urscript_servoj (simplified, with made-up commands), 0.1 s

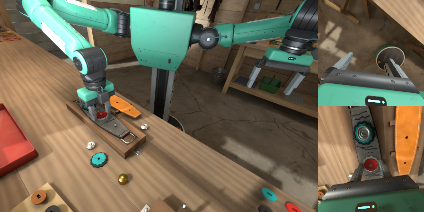R joints 106 26 -114 99 -77 72 1, 579 -91 54, 0 -1 -100, -92 39 0, 49. L joints 6 106 8 118 110 -94 29, 414 474 216, 0 0 -100, 0 -100 0, 110. Torso joints 570. Base. Camera 938 207 430, -78 -16 -60, -27 96 8
right: servoj([1.8575, 0.4556, -1.9922, 1.7284, -1.3521, 1.2544, 0.0089])
right: rq_move(142)
left: servoj([0.0985, 1.8440, 0.1337, 2.0573, 1.9212, -1.6432, 0.5038])
left: rq_move(0)
set_torso([0.570])
set_base([0.000, 0.000, 0.0000])

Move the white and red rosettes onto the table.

right: servoj([1.8631, 0.4564, -1.9880, 1.7290, -1.3462, 1.2619, 0.0079])
right: rq_move(152)
left: servoj([0.0999, 1.8434, 0.1330, 2.0575, 1.9211, -1.6440, 0.5039])
set_base([0.000, 0.000, 0.0003])
